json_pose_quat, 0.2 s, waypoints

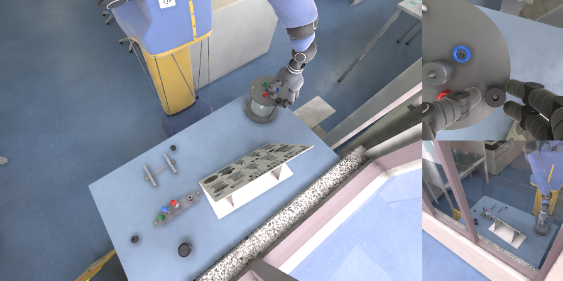R 673 203 193, -1 0 -100, 98 20 -1, 30, tips 0 -27 176, 15 25 178, -15 25 178. Base. Camera 962 -373 922, -35 24 -90, 55 83 0
{"arm": {"position": [0.673, 0.203, 0.193], "rotation": [0.005, -0.631, -0.776, 0.001], "gripper": 0.030, "thumb": [0.000, -0.027, 0.176], "index": [0.015, 0.025, 0.178], "middle": [-0.015, 0.025, 0.178]}, "base": [0.000, 0.000, 0.000]}

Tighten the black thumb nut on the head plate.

{"arm": {"position": [0.672, 0.204, 0.193], "gripper": 0.026, "thumb": [0.000, -0.024, 0.176], "index": [0.015, 0.022, 0.178], "middle": [-0.015, 0.022, 0.178]}}
